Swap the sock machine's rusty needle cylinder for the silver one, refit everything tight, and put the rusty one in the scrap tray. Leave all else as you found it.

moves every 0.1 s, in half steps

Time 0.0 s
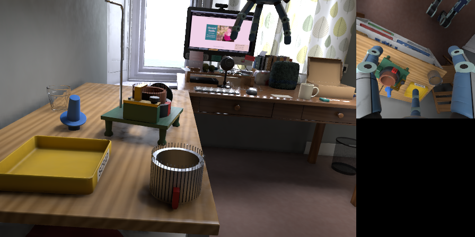C517 R559493447500600500495500400142t500418647i571541647m429541647e640435416

hold
B504500501
B513501502
B525503504
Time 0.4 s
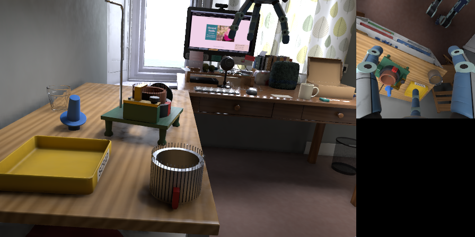C517 R556492447499600500495500400142t500418647i571541647m429541647e638435416

B538505506
B549506507
B556507508
B562508510
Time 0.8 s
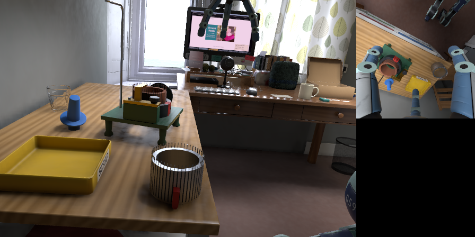C517 R532492443500600500497500400142t500418647i571541647m429541647e618435414

B563508510
B562507510
B559507509
B554506508
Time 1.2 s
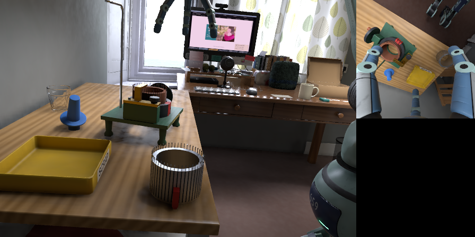C517 R508493438500600500500500400142t500418647i571541647m429541647e590435411

B545505507
B534504506
B522503504
B509501501
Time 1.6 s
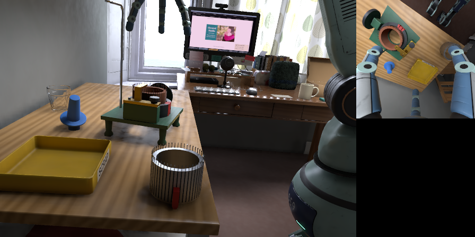C517 R490493434500600500502500400142t500418647i571541647m429541647e574435408

hold
hold
hold
hold
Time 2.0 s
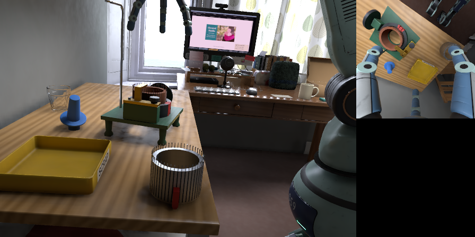C517 R491492434500600500502500400142t500418647i571541647m429541647e574435408

hold
hold
R500508500500522500500t500504500i496498500m504498500
R499518502501548502500t500512500i490494500m510494500
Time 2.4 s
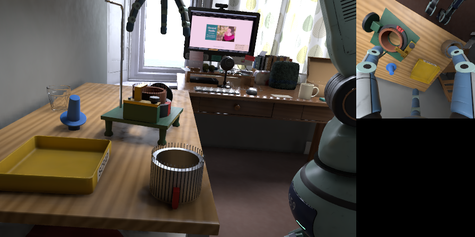C517 R491494434500600500490500400142t500421647i568539647m432539647e574435408

R499528502502564501500i490494500m510494500
R499534504503574503500t500510499i491495499m509495499
R499544504501582504500t500506500i491495500m509495500
R499550504501590504500t500505500i490495500m510495500
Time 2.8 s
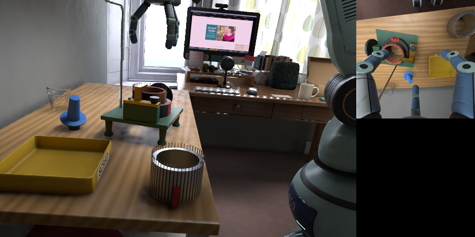C517 R490502435498600502437500422114t500434647i555532647m444532647e575435408

R500556506502594506500t500505500i490494500m510494500
R498560507502598506500t500507500i490494500m510494500
R498560507500600506500t500508500i490494500m510494500
R497558505498598509500t500508500i490494500m510494500
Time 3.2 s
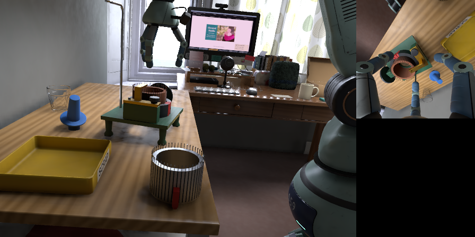C517 R490515436496600504401497484089t500442647i543525647m457525647e574435408

R499550504498596509500t500508500i490494500m510494500
R501544504498592509500t500508500i490494500m510494500
R499540504498586509500t500509500i489494500m511494500
R499532504498580507500t500511500i489494500m511494500
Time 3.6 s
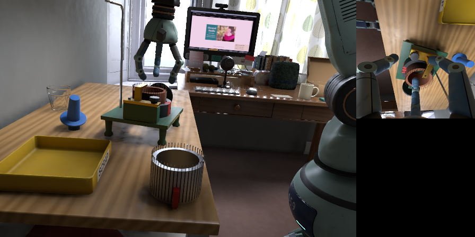C517 R489524437493600506413491549064t500453647i531518647m469518647e573436408

R499524502498570507500t500512500i489494500m511494500
R501520502499556504500t500512500i495497500m505497500
R501510502499532504500t500512500i496498500m504498500
Rt500509500
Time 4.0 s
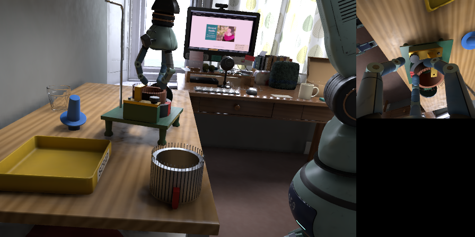C517 R489528438493599508435489575042t500468647i524514647m476514647e572436409

Rt500509497i486492494m514492494
Rt500505500i499499500m501499500
R500504500t500507498i492495497m508495497
R501520502t500501501i506503502m495503502
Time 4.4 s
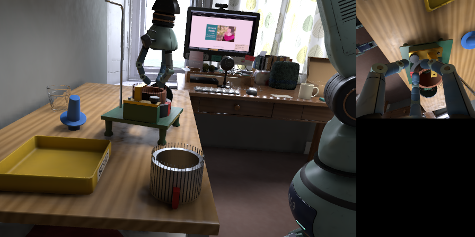C517 R489528438492599508435489575026t500476645i517510645m483510645e572436409

R499540504
R499548504500498500500
R501546502
R500536500
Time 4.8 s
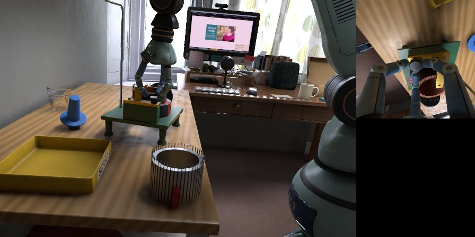C517 R489537439493599508434489574034t500475646i522513646m479512646e569437410

R499522498
R500512500
R500504500
hold
hold
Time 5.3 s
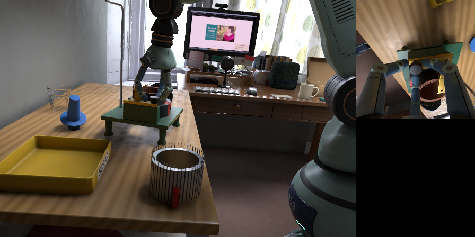C517 R489540439492599508434489574034t500475646i522513646m479512646e568438410

Rt500511500i490495500m509494500
hold
Rt500510500i491495500m509495500
Rt500506496i491495494m509495494
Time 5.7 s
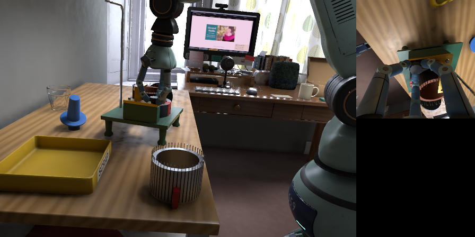C517 R489540438492599508434489574025t500480648i518511648m482510648e568438410

Rt500515490i480488485m521488485
Rt500524484i470482475m530482475
R500500500501482498500i471483478m529483478
R498498501505450497500m529484479
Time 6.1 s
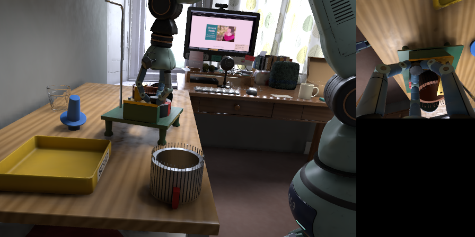C517 R489541438493600507430490571023t500480646i516510646m483508646e567438410

R501496502507428496500i473483480
R500496500507420496500m530487480
R500496500505418495500
R500496500505418495500
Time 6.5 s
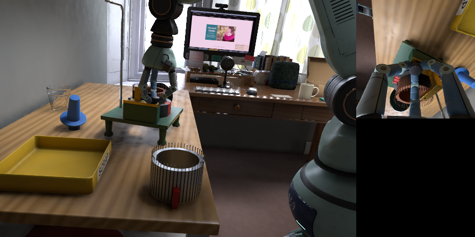C517 R489541439493599507401492514022t500481645i516511645m483507646e567438410

R500496500505436495500
R500496500503470497500t500522488i474482480m530487479
R500496500502492499500
hold
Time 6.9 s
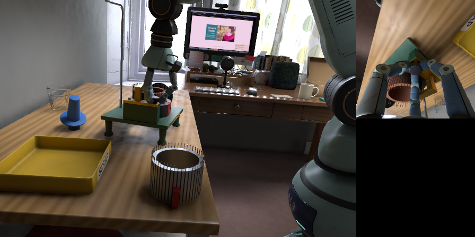C517 R489541439493599507400494493022t500481645i516510645m483507646e567438410

Ri474482481m531488479
hold
hold
R502494499t500521489i476483483m529489481
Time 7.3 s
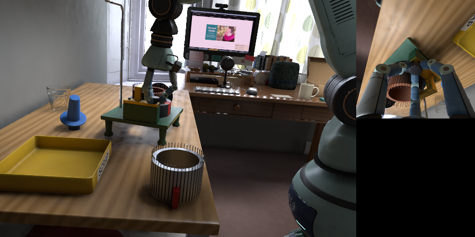C517 R489541439493599507400493493022t500481645i516510645m483508646e567438410

R502492499t500515493i483486489m523493487
Rt500516492i481485488m524492486
Rt500519490i477484485m527489483
Rt500522488i473483481m528487480
Rt500519490i477486485m525488484
R502492499t500507497i491494496m510495495
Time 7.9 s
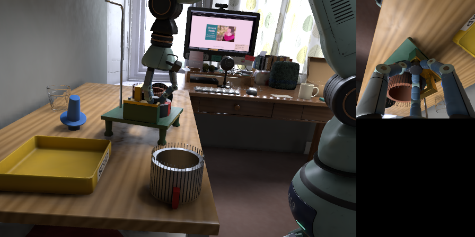C517 R489541439493599507400494493022t500481645i518509645m484510646e567438410

R502490499t500499500i501500500m499500500
R502490499500502500500t500497500i503501500m497502500
R502492499500508500500t500500499i499500500m500500499
R502498499497544503500t500499499i500500499m500500499
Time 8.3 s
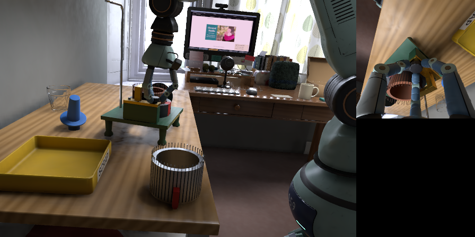C517 R489539439493599508400493495028t500479646i521511646m481511646e568438410

R499504498494588508500t500498500i500501499m499501500
R500504500492610508500i501501499
R500502500492610508500t500501502i497500501m498500501
R500500500495572505500t500509501i492496501
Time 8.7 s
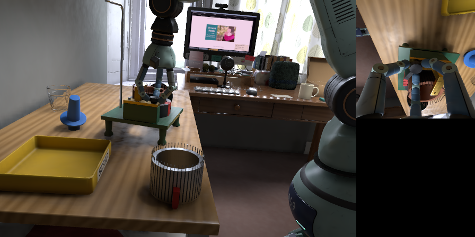C517 R489540439493599507417490555030t500477645i521511645m481512646e568438410

R500500500499524502500t500510501i491496501
R500500500503462497500t500502498i496498498m506497498
R501502502506410492500t500511492i484491489m518490491
R501502502508386492500t500520487i474484480m528484482
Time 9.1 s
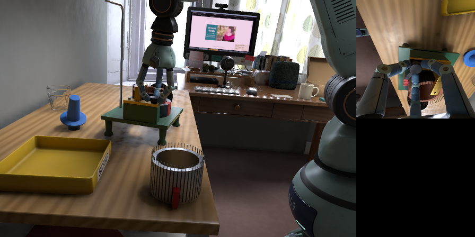C517 R489540438493599508417490555026t500480647i518511647m481511646e568438410

R501500502508388492500t500519490i477485484m524487485
R502496501507428494500t500507498i491495497m509496497
Rt500498501i502501502m498502501
Rt500496501i503502501m496503500
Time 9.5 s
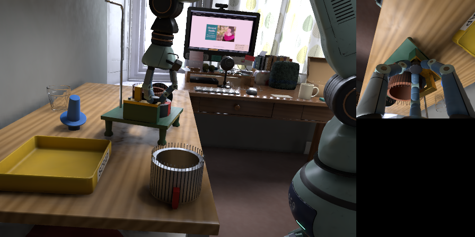C517 R489540439493599508400493493026t500480646i518511647m481510646e568438410

R500496500498506501500t500498500i501501500m498501500
R498488501494542500500t500497500i502501500m498502500
R499478502489586497500i502501500m499501500
R499474502486608495500t500497500
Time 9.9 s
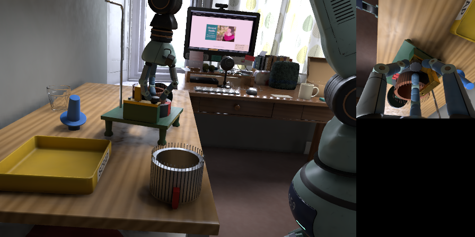C517 R489537439495600505403494525032t500476647i521513647m479512646e567438410

R499476502488610495500
R498484501491610496500t500499500
R500494500496610499500t500505500i495496500m503499501
R500502500500612500500t500511500m509495501
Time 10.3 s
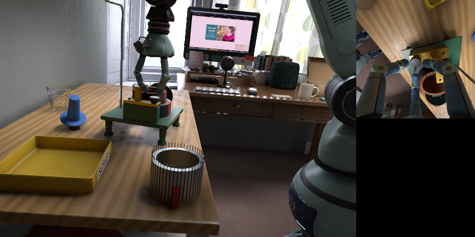C517 R489533439500600500453500588033t500476647i521513647m479512646e566439412

R500504500500612500500t500507500
R500504500500612500500t500505500i495497500m505497500
R500502500500612500500t500503499i495497498m504498498
R500500500500612500500t500511495i486492492m512493492
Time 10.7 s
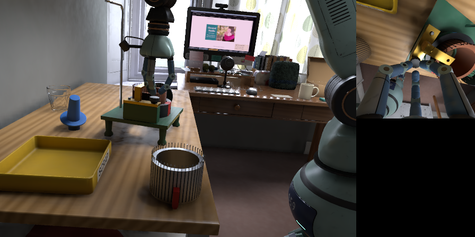C517 R489534439500600500534500594016t500484646i515509647m487508647e565439412

R500500500502610501500t500503499i495497498m505497498
R500500500502610501500t500508496i489494494m512493494
R500500500500610500500t500512493i484491489m516491489
R500506500500610500500t500495503i505503504m494504504
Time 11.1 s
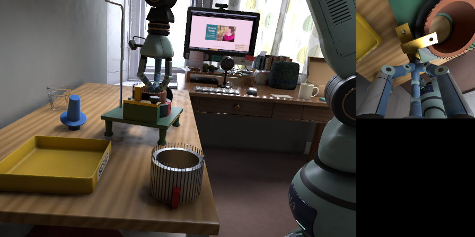C517 R489534439500600500592500539000t500492643i506503642m495502642e566439412

R500512500500604500500m493505504
R500514500500564500500i506504504
R500512500500508500500
R500508500500450500500
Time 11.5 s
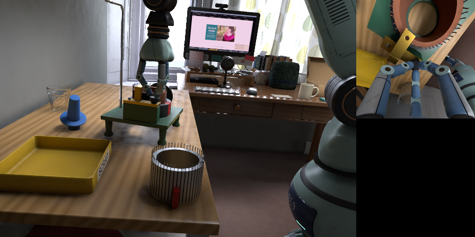C517 R489536439500600500600500494011t500486646i511507646m488507646e565440412

R502506499500404500500
R501506498500384500500
R501506498499380498500
R502506499499378498500i502501501m499500501
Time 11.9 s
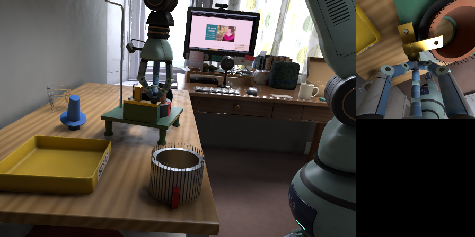C517 R489536439499600500576500565011t500486646i512507646m488507646e565440412

R502506499499380498500
R502506499499380498500
R502506499499378498500t500498501
R502506499500378500500m498501501
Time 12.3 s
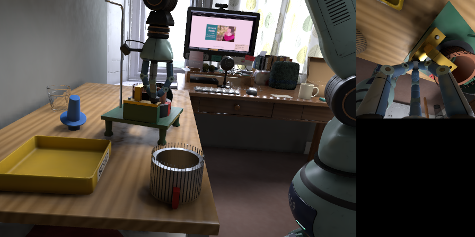C517 R489536439500600500498500600011t500486646i512507646m488506646e565440412

R502506499500378500500m498502501
R500506500499378498500i502500501
R500506500501378498500
R502506499499378498500
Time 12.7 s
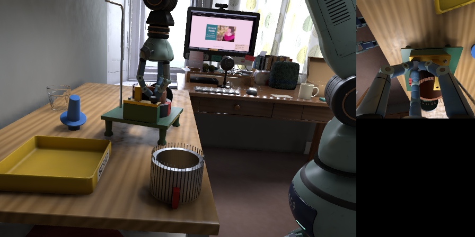C517 R489536439500600500421500561012t500486646i512508647m488507646e565440412

R502506499499380498500t500497501i503499501
R500506500499380498500t500499500
R500506500500378500500t500501500m498502501
R502506499500378500500
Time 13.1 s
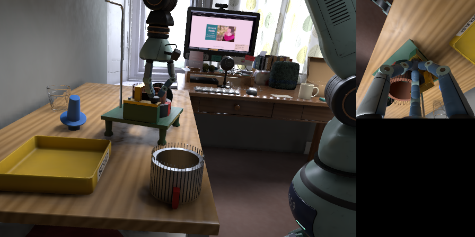C517 R489536439499600500403499477013t500484647i512508646m488506646e565440412

R502506499501380498500
R502506499501380498500i504498501
R500506500499378498500
R502506499499378498500i504498501m499503501
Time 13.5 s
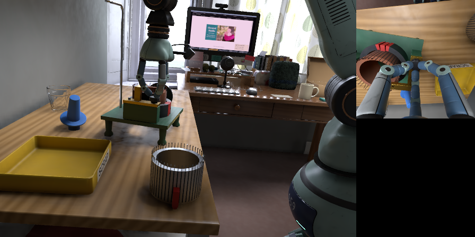C517 R489536439500600500455500411013t500485647i512507646m487507646e565440412

R502506499500376500500
R502506501500378500500
R502506501501384498500
R500506500501422498500
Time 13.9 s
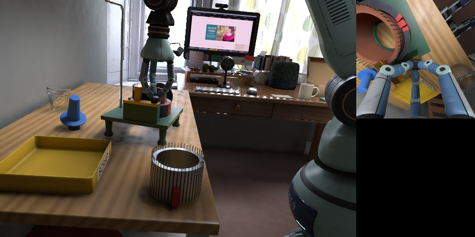C517 R489536439500600500540500408014t500485647i513506646m486507647e565440412

hold
R502506499500492500500i502500501
Rm500503501
Ri501501501
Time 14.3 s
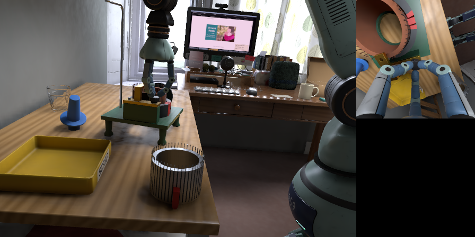C517 R489536439500600500552500415013t500485647i513506646m487507646e565440412

R501506502500494500500
R501506502500454500500
R502506499499414498500i501501501
R502506499499430498500
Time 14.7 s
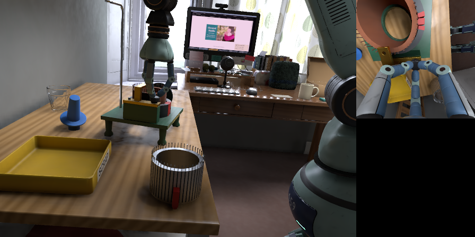C517 R489536439500600500576500435013t500485647i513507646m487507646e565440412

R500506500500468500500i502501501m500503501
Ri502502501
Rm500503501
R502506501502500499500
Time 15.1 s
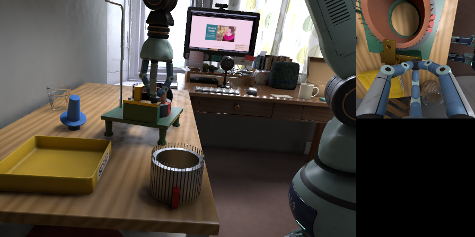C517 R489536439500600500584500445013t500485647i513507646m487507646e565440412

R502500501502506499500
R502492499500518500500i502501502
R500492500500554500500i501501501
R500496500500594500500i499499500m500499500
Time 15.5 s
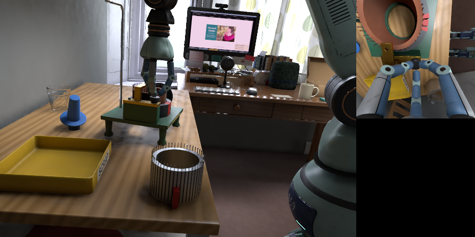C517 R489535439500600500571500430016t500485647i515508648m487510647e565439412

R500500500500614500500i498499499m500498500
R500500500500618500500
R500498500500620500500
R500500500500618500500m500499499
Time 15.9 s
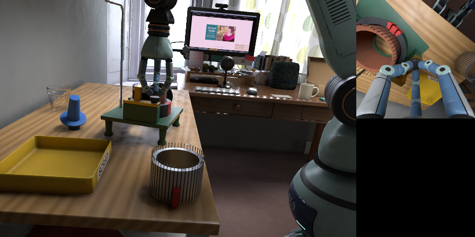C517 R489535439500600500492500400014t500485647i513507647m487508647e565439412

R500500500500618500500
R500500500500620500500
R500500500500618500500
R500500500500620500500
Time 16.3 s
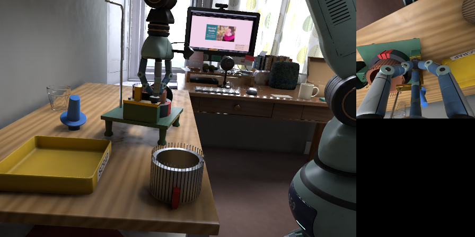C517 R489535439500600500418500443013t500485647i513507647m487507646e565439412

R500500500500618500500
R500500500500618500500
R500500500500620500500
R500500500501618502500
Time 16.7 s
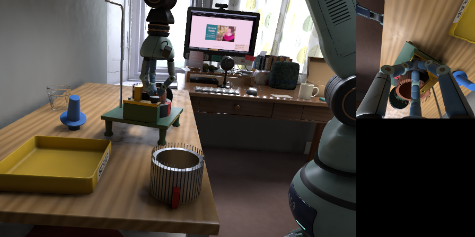C517 R489535439500600500404500528013t500485647i513507647m487507646e565439412

R500500500501618502500
R500500500500620500500
R500500500500620500500
R500500500500618500500
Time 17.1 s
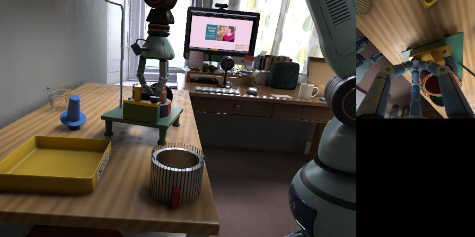C517 R489535439500600500461500592013t500485647i513507647m487507646e565439412

R500500500500620500500
R500500500500622500500
R500500500500620500500
R500500500500618500500
